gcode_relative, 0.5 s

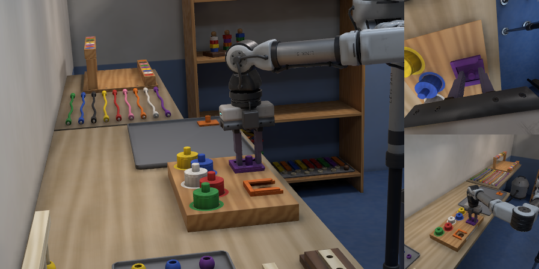R 621 196 55, -1 1 -100, -100 0 1, 31. Base. Camera 920 1574 481, -14 -96 -25, -99 15 -5

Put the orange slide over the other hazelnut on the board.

G91 G1 X2.0 Y-63.3 Z45.3 A0.3 B-0.4 C0.0 S30.5
